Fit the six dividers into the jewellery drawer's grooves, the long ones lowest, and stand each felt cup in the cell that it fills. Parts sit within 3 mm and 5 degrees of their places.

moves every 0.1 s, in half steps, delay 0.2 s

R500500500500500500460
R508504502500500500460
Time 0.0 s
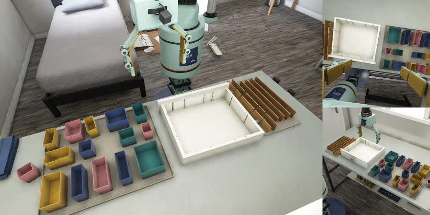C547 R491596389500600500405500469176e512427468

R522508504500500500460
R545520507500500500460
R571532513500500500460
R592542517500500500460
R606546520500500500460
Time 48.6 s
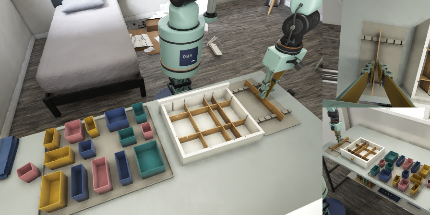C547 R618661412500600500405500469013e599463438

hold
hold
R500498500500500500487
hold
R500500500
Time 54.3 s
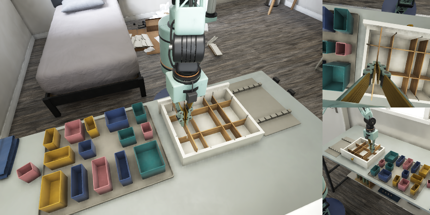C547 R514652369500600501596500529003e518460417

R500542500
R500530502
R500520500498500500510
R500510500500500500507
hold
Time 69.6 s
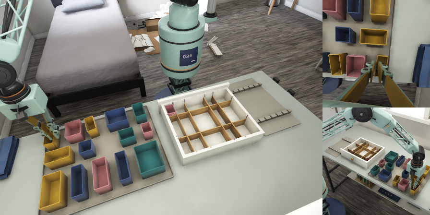C547 R373657363500600500403500475013e433494428

R500500500500500500487
hold
R500500500
hold
hold
hold
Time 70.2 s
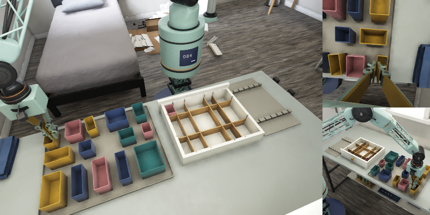C547 R373657363500600500403500475002e433494428

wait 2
R500484500
R500464500
R500428500
R506406499
R540402496
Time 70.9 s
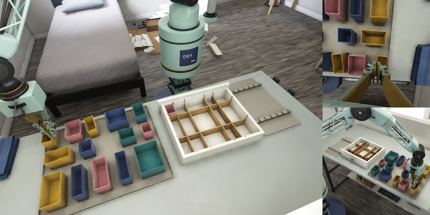C547 R373652363500600500403500475002e434492429

R575418491
R607448487
R625476487502498498500
R630498486
R631500486
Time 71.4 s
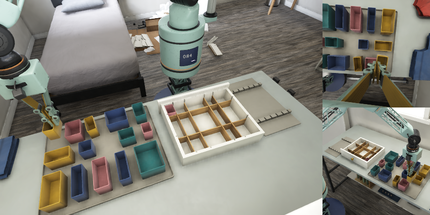C547 R390631361499600499403499475002e447474433

R630500486
R630500486
R631502486501498496500
R631500486
R630500486
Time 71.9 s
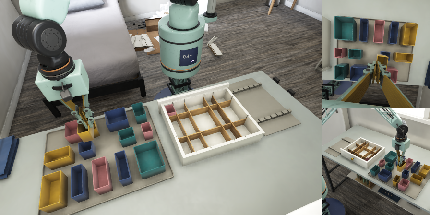C547 R425631357498600500403498475002e467464430

R630500486
R631502486501498496500
R631502486
R631500486
R630500486
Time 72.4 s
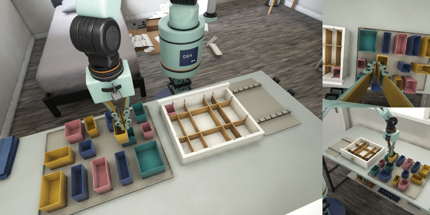C547 R461631353498600500404498473002e487458427

R630502486500498498500
R631502486
R631502486
R625502487
R609506488
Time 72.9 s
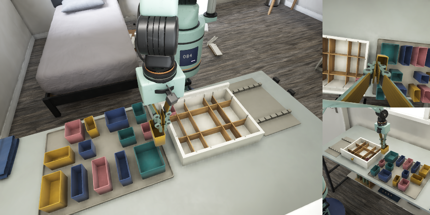C547 R496631349497600500404497472002e508455424

R586510489
R557516493
R529518496
R511514498
hold
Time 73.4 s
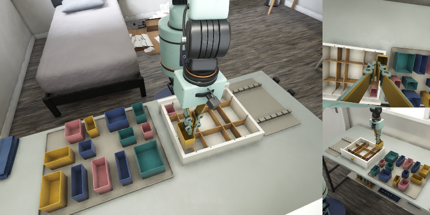C547 R519633347497600500404498472002e524457421

R500500500498500498500
hold
hold
R500510500
R500518500
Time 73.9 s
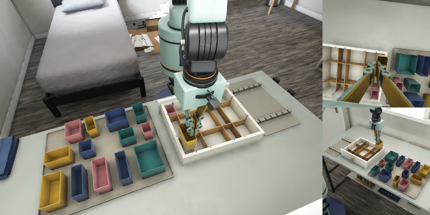C547 R520635347499600500404499472002e523457420

R500526500500500502500
R500526502
R500532500
R500540500
R500548500
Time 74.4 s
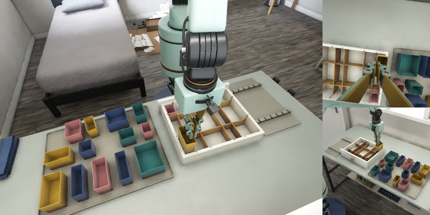C547 R520641347499600500404499472002e524461416

R500552500
R500548500
R500540500
R500528500
R500520500500500500510
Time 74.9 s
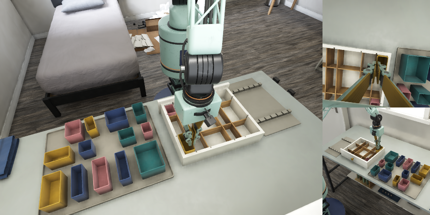C547 R520654347499600500404499472002e523469409

R502508500500500500507
hold
R500500500
hold
hold
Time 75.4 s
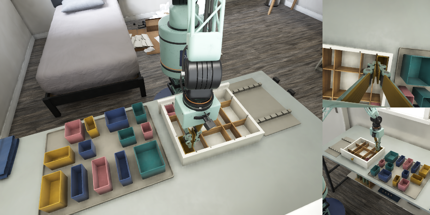C547 R520657347499600500404499472002e523471407

hold
hold
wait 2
R500486500
R498468500
R483444494
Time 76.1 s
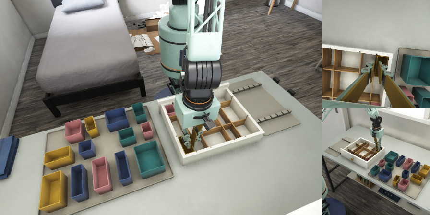C547 R520657347499600500404499472013e523470408

R462432486
R427446477
R398472469
R383494462500498498500
R379500461500498500500
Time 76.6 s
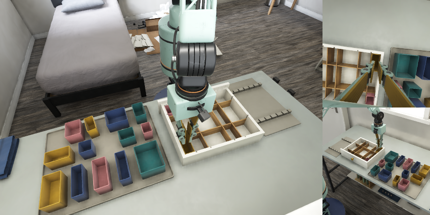C547 R512643344498600499404498472013e518463414

R379500461
R381502463500498502500
R381502463
R381502461
R381502461
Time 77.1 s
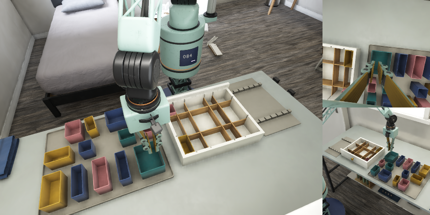C547 R480642334501600501404501471013e498470411

R381502461497498504500
R381504461
R381504463
R381504463
R387506465
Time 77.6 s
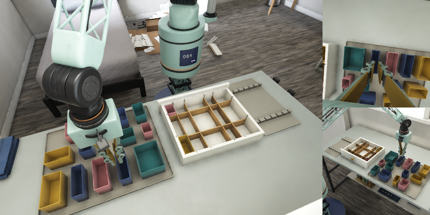C547 R445642323501600501405501469013e476484407

R404512468
R426518475497500504500
R456522485
R479524492
R495516497
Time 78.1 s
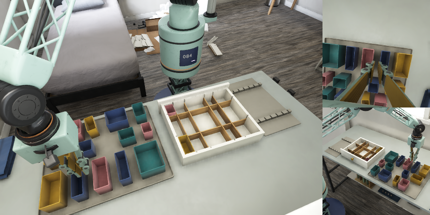C547 R419644315501600501405502469013e463498404

hold
hold
hold
R502510500
R502522500
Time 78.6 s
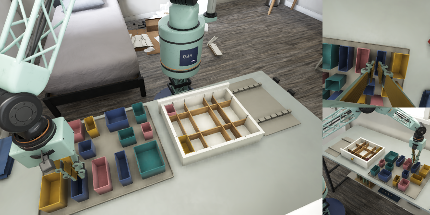C547 R418647315500600500405500469013e463499403

R500536500
R500542500
R500536500
R500524500
R500510500
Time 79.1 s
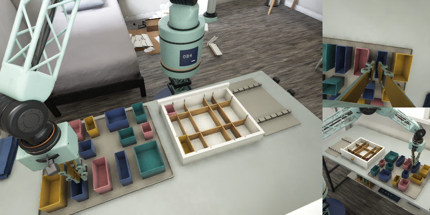C547 R418654315500600500405500469013e462503402

hold
hold
R500500500500500500487
hold
hold
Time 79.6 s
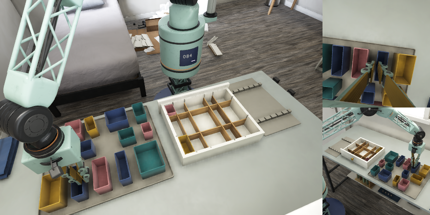C547 R418657315500600500405500469013e462504401

hold
hold
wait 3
R500486500
R500466500
R500434500
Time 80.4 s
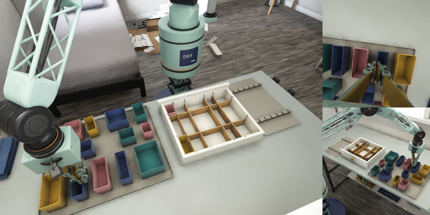C547 R418657315500600500405500469002e462504401

R504412503
R525404517
R553412531
R580440549
R596470560
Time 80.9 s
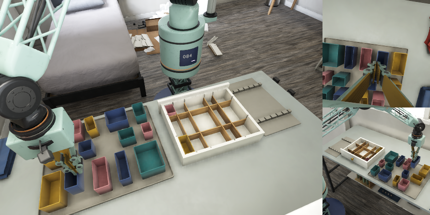C547 R424635318500600499405499469002e468487409

R603492564
R605498564505502497500
R605500564
R605502566
R605500566
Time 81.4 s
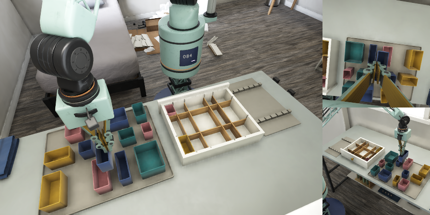C547 R448631333498600498405498470002e481471417

R605502566505502497500
R607500567
R607500565
R605500564
R603502564503500496500
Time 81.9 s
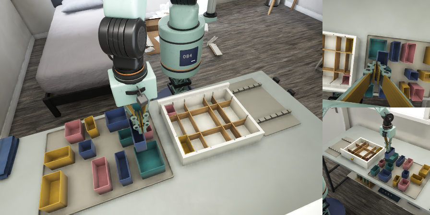C547 R477631351498600499404498471002e497457424

R603502564503502496500
R602504562
R587508555
R567512542
R542516525
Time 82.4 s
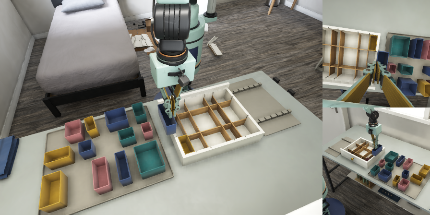C547 R504631367498600498404498472002e513448432

R522518513
R507512506
R502504500
R500500500500500500500
hold
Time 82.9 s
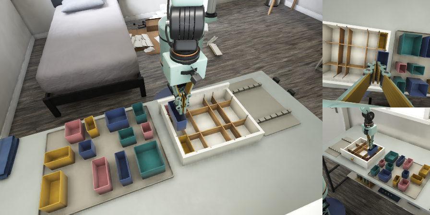C547 R512635373500600500404500472002e518448432

hold
R500508500
R500518500
R500526498498500502500
R500528500
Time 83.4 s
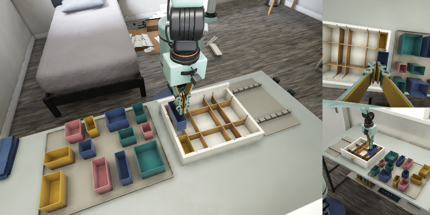C547 R512636373499600500404499472002e518448431

R502532500
R500538500500500500500
R500548500
R500554500
R500548500
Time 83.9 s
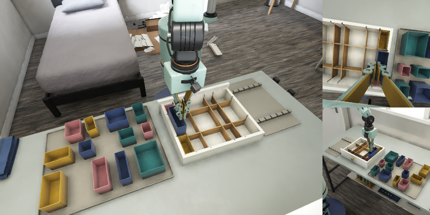C547 R512646373499600500404499472002e518455423

R500538502
R500528502
R500520500500500500510
R500510500500500500507
hold
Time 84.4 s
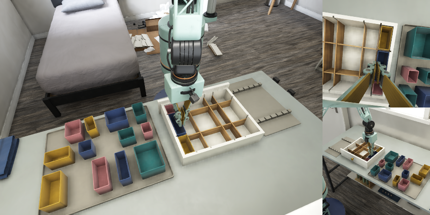C547 R512656373499600500404499472002e517462416

hold
hold
hold
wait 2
R500486500
R498470502
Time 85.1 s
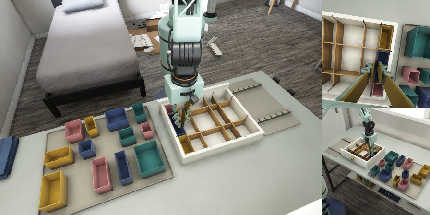C547 R512657373499600499404499472013e517462415

R488446508
R472436517
R442446533
R412468549502498498500
R399488557
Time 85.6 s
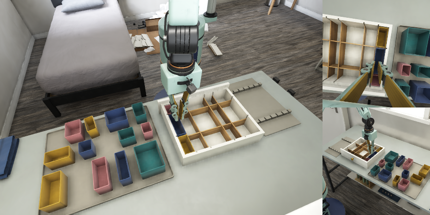C547 R508645375499600499404498472013e516454424

R396496558502498500500
R399504557502498500500
R403508556
R417510546502498502500
R437516536
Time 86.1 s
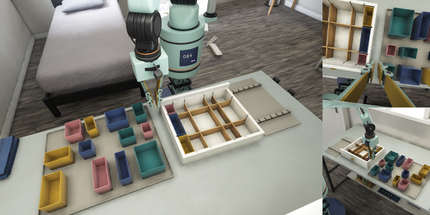C547 R481643390501600499405501470013e497449434

R465522521
R484522509
R495514503
hold
R500500500
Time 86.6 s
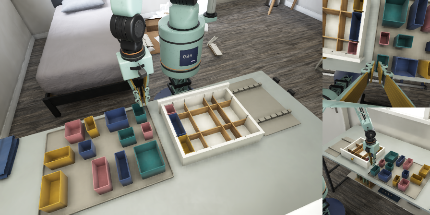C547 R470647397501600499405501469013e486452435

hold
R500502500
R500510500
R500522498
R498536498502502500500
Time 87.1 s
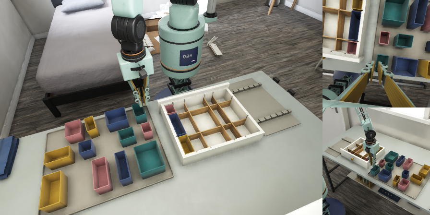C547 R470648397500600500405500469013e486452434

R498542500
R500534500
R502522502
R500510500
hold
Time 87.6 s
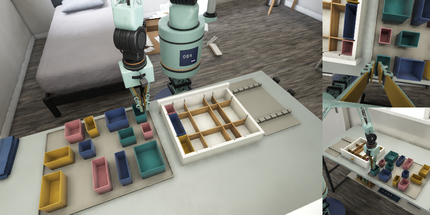C547 R470656397500600501405500470013e483458428

R500500500
R500500500498500500487
hold
R500500500500500500500
hold
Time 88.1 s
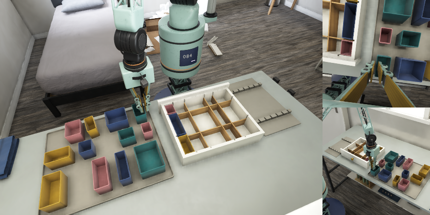C547 R470657397500600500405500470007e483459427

hold
hold
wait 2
R500486500
R500470500
R500440502
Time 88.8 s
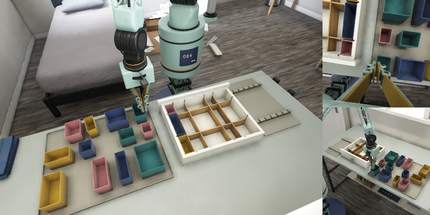C547 R470657397500600500405500470002e483458428

R502418498
R521406486
R543412468
R570438449
R588468438
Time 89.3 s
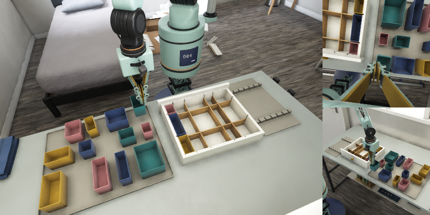C547 R471640396500600499405500470002e490447440

R598492430500500498500
R598498430498502498500
R598502430
R600504429
R600502429
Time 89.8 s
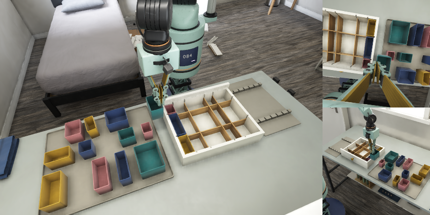C547 R493631380498600501404498471002e508444438

R600502431498502498500
R598504432
R593506433
R579510445
R562512458
